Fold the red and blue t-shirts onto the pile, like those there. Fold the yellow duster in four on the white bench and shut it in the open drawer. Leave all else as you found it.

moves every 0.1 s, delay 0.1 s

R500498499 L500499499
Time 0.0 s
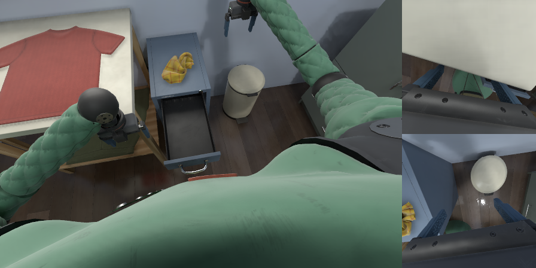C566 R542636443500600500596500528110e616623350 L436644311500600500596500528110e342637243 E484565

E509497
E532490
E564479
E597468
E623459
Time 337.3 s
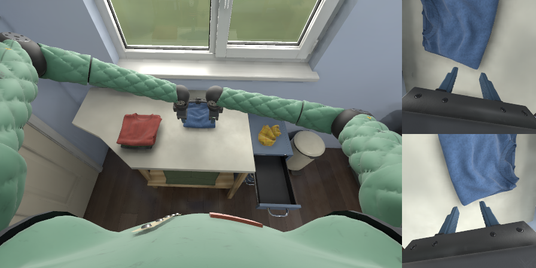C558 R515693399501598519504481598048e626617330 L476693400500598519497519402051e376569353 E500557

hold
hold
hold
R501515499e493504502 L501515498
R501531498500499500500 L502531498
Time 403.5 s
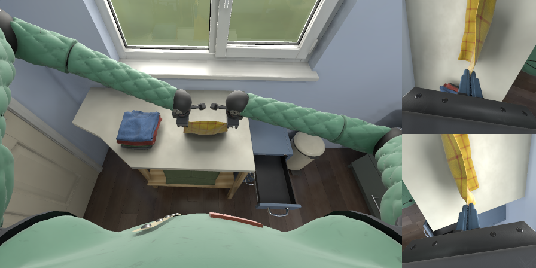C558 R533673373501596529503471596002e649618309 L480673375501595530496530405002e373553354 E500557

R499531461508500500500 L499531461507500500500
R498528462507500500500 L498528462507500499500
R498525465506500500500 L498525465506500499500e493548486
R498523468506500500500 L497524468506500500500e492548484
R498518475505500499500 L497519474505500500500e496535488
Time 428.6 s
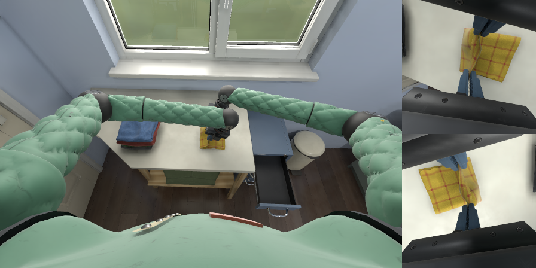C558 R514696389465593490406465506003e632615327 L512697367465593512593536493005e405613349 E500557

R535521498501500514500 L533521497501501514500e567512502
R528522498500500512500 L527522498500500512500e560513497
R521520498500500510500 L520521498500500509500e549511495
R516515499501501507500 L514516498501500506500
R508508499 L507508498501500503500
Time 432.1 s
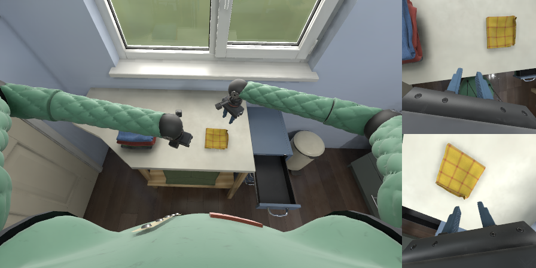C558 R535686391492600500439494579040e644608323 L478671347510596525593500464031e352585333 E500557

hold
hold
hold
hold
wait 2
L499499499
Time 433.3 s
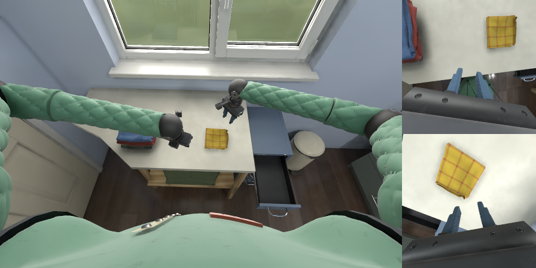C558 R535686391491600500438494579040e643608323 L478671347509596525593500464031e352585332 E500557

R495499497500509499500 L493496500500502500503
R493499496500513499500 L490495500500503500500
R492500495500516498500 L487494500500504501505
R492500495500517498500 L486494501499504501500
R492500495500517498500 L488493501499504501500
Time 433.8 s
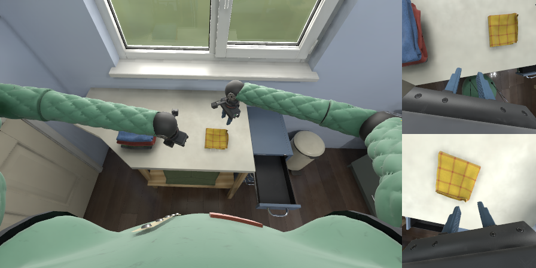C558 R531687390494600502460496592040e641611323 L472669347510597524591501458036e346581329 E500557

R492501496500518498500 L488493501500504501500
R492501495500518498500 L488494501500504500504
R493501495500517498500 L488494501499504500500
R493501495500518498500 L488493500499504501503e493487496
R493501496500518498500 L488493500499504501500
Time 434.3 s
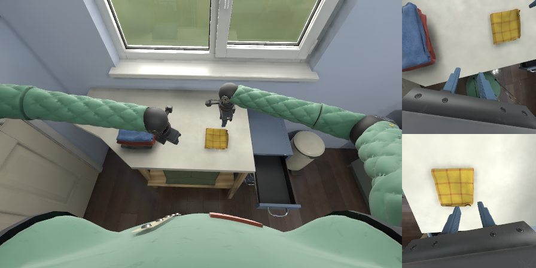C558 R528688388499600503490497599040e637616323 L466666348511597522588501452043e341577325 E500557

R493502495499517498500 L488494501499503501500
R492502495500517498500 L488494501500504501500
R493502496500517498500 L489494500500504501504
R494502495500517498500 L489495500499504501500
R494502495500518498500 L489494500499504501500
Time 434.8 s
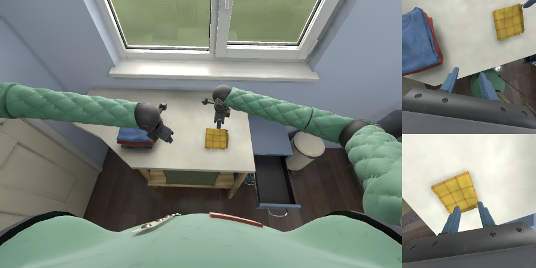C558 R523690386504600501527498596040e631622323 L459664349511597520583502445047e335571320 E500557

R493502496500518498500e486509504 L488494501499504500500
R494502496500518498500 L489494501499504500506
R493503495500518498500 L489494501500503501500
R494503495501517499500 L489494500500503501503e495491495
R494503495502517499500 L490494501500503500500e493489494
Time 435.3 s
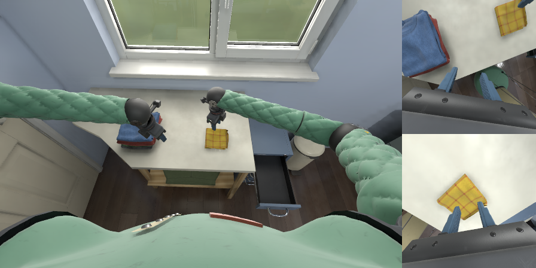C558 R519691384507600500555496583040e627626323 L453661350511598518580502440056e331567315 E500557

R494503496502517499500 L490494501500503500504
R494504495502518499500 L489494500499503500500
R494505495502517499500 L490494501499503499504
R494504496502517499500 L489494501500503499500
R494505495502518499500 L489495500500503500504
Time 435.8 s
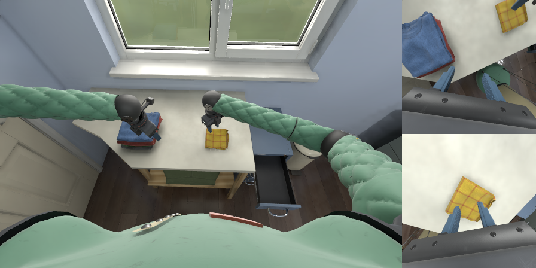C558 R516694382509600501579492560040e622633321 L447659351514598516576500435064e326563309 E500557

R494505495502518499500 L490495500500503500500
R495505496502518499500 L490494501500503500504
R495506495501517499500 L490494501499503500500
R494506495502517499500e486510499 L490495501499503500504
R494507495502518499500 L490495501500503500500
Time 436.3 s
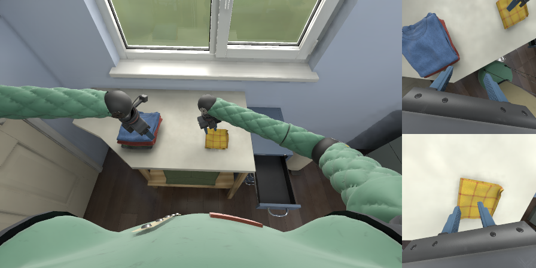C558 R512698380512599500595489530040e616640317 L440656352515598515572499431076e322560303 E500557

R495506496502517499500 L490495501500502500503
R495505496502515499500 L492495500500502499500
R495505496502514499500 L493495500500503499500
R497505496501512499500 L494496500
R498503498501509499500 L496497500499501500500
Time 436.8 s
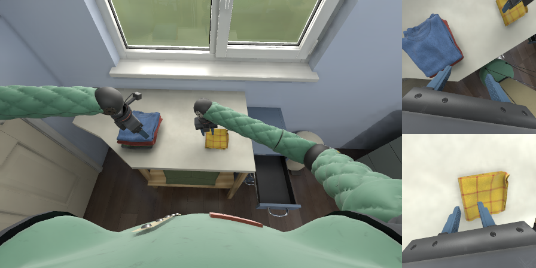C558 R509702378514599499599486499040e611646314 L435654353517598514568498427079e319558297 E500557

L498498500
L500498500
hold
hold
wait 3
L502498498
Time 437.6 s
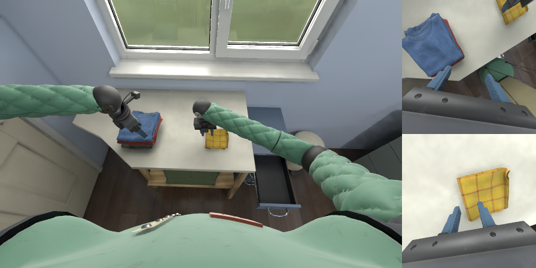C558 R509703378514599499599486494040e609647313 L434654354517598513568498427079e318557295 E500557

hold
hold
hold
R501506499500501501497 L501499499
R500513499500501501496
R500516499
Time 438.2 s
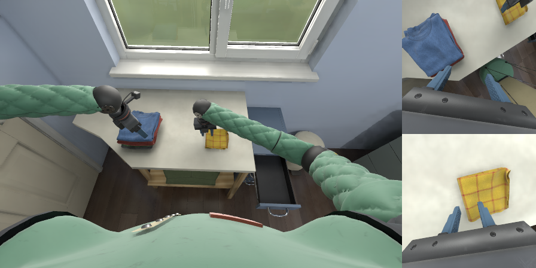C558 R509704378514599499599486493040e609648313 L434654354517598513568498427079e318557295 E500557

R501514500
R501509500
hold
hold
hold
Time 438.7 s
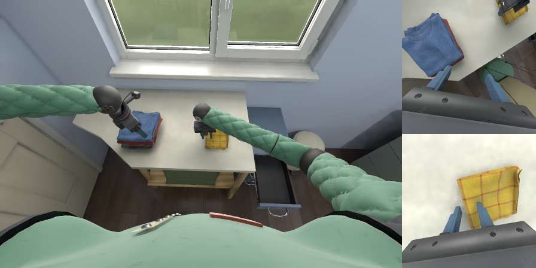C558 R509710378514599499599486493036e608650311 L434654354517598513568498427079e318557295 E500557

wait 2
R501499499
R501500499
R502502499
R502502499
R501502499
R501502499
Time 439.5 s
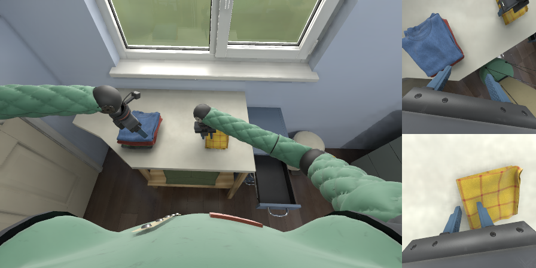C558 R509711378514599499599486493036e608650311 L434654354517598513568498427079e318557295 E500557

R502501499500500500494
hold
R503499499500500500492
R503499499
R503499499500500500490
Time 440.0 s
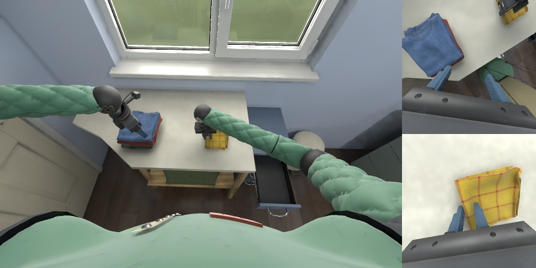C558 R510712378514599499599486493023e608650311 L434654354517598513568498427079e318557295 E500557

R503500499500500500490
R504502499501500500493
R506503499501500500493
R506503499500500500495
R504503499500500500495
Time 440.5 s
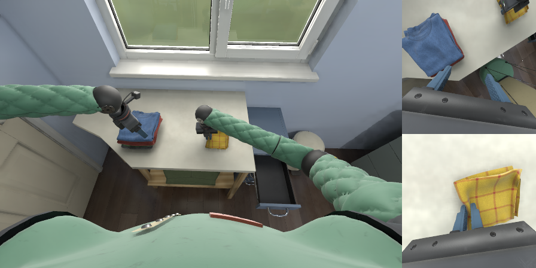C558 R511713378514599499599486493010e610650310 L434654354517598513568498427079e318557296 E500557

R503502499500500500495
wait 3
R501502498
hold
hold
R504490499500500499500
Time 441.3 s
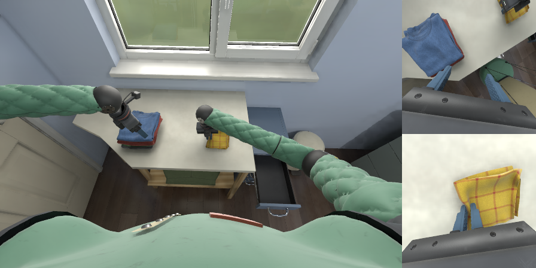C558 R512713379514599499599486493010e610650310 L434654354517598513568498427079e318557296 E500557

R508480498499500498500
R512468498499498499500
R515459498499496499500
R518452498499494501500
R518451497499491503500e521480509
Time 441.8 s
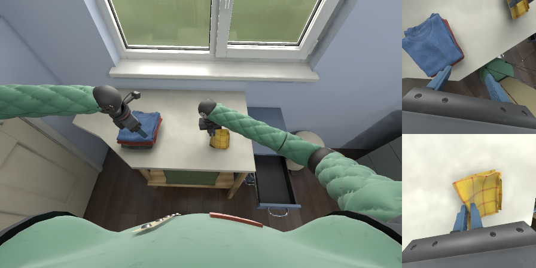C558 R516700378516599499599484496009e615646311 L434654354517598513568498427079e318557295 E500557

R521456497499490503500e524479507
R522464497498490503500e523481504
R523478496498488503500
R525487496499486502500
R527492495500484501500
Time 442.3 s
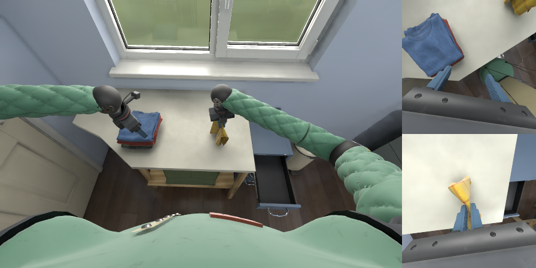C558 R527680377510599499598490516009e630635312 L434654354517598513568498427079e318557295 E500557

R529494494500483501500
R532495493500483501500
R534495492500483501500
R535496492500483501500
R536497491500483501500
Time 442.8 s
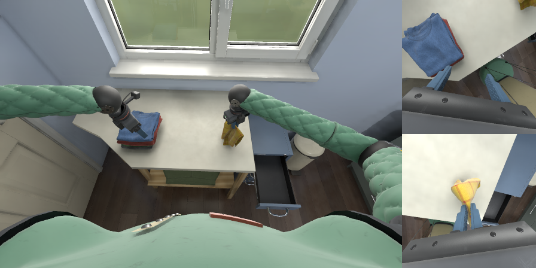C558 R545677373508600503587492549009e650623304 L434654354517598513568498427079e318557295 E500557

R537497491500483501500
R536497491500483502500
R537498491500483502500
R538499491500483501500
R539500490501483500500
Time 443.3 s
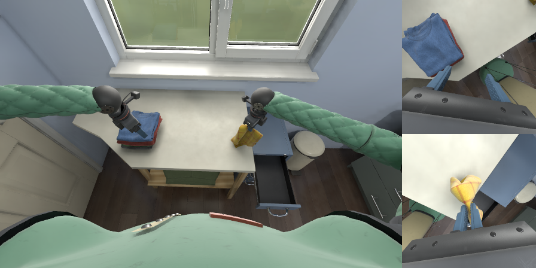C558 R563676369504600505569494572009e663613294 L434654354517598513568498427079e317557295 E500557

R541502489501483500500
R545505488501483500500e526470475
R547508487501483500500
R548511487501483500500
R544514487501484500500
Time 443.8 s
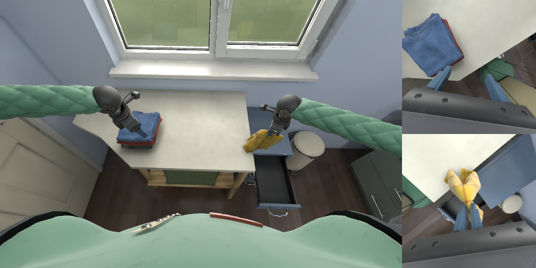C558 R586679364503600507541492591009e678597279 L434654354517598513568498427079e317557295 E500557

R537516490502484500500
R529518492502484500500
R519520494501488499500
R514524495501493499500
R509529497501496500500
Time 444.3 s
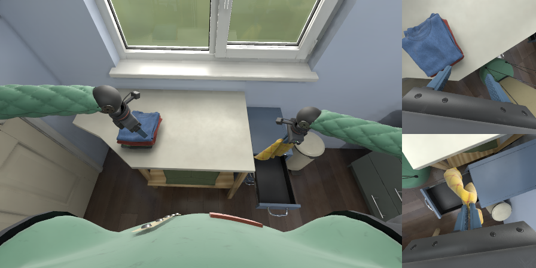C558 R605689359500599510513490599003e685588268 L434654354517598513568498427079e317557296 E500557

R509535497501497500500
R507541497502497499500
R506544497502498499500
R504544497501498500500
R503542498501498500500
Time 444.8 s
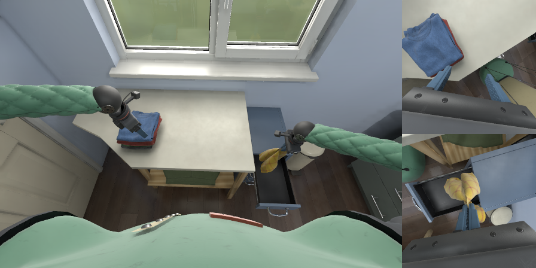C558 R609710358500599512507488599003e682595267 L434654354517598513568498427079e317557296 E500557

R501534499501498499500e489519509
R500525499
R499513499
R500503498501500500500
R500498499
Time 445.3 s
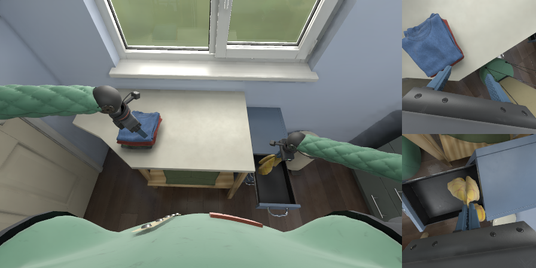C558 R610728357500599513504487599003e678604269 L434654354517598513568498427079e317557296 E500557

hold
hold
hold
hold
hold
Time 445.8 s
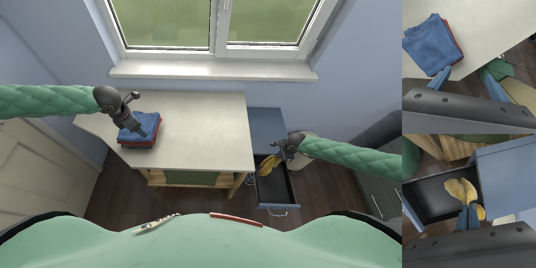C558 R610728358500599514504486599003e678603269 L434654354517598513568498427079e317557296 E500557

hold
hold
hold
hold
hold
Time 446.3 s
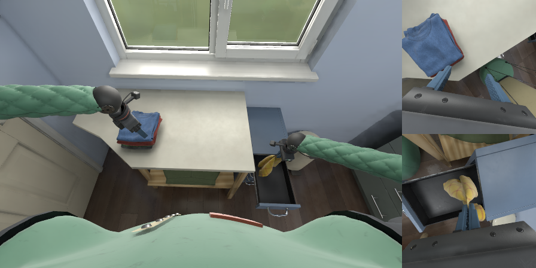C558 R610728358500599514504486599003e678603269 L434654354517598513568498427079e317557296 E500557

hold
hold
hold
hold
hold
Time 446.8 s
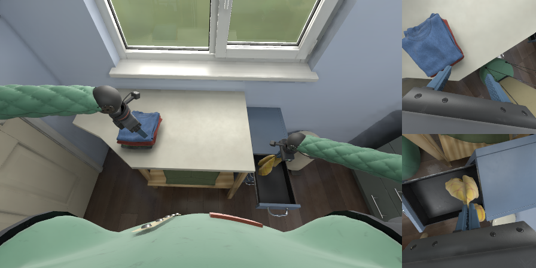C558 R610728358500599513504487599003e678603269 L434654354517598513568498427079e317557296 E500557

hold
hold
hold
hold
hold
